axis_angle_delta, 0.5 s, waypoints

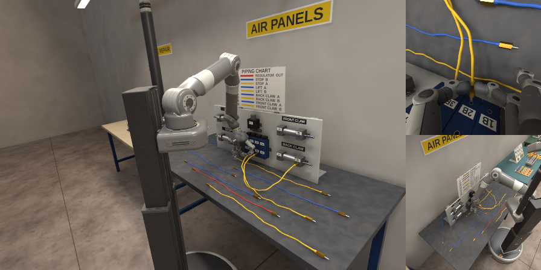R 404 432 84, 33 -17 -93, -65 67 -35, 5, tips 0 -17 159, 30 95 176, 0 12 161, -30 95 176. Base. Camera 197 -926 701, -5 95 -31, 99 2 -10

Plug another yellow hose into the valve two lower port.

position: 0.6 0.8 0.2; rotation: -0.60 0.05 0.80 0.5; gripper: 0.0; thumb: 0.0 1.8 -1.2; index: 0.0 0.0 0.0; middle: 0.0 -2.8 -2.2; ring: 0.0 0.0 -0.1
base: 0.0 0.0 0.0
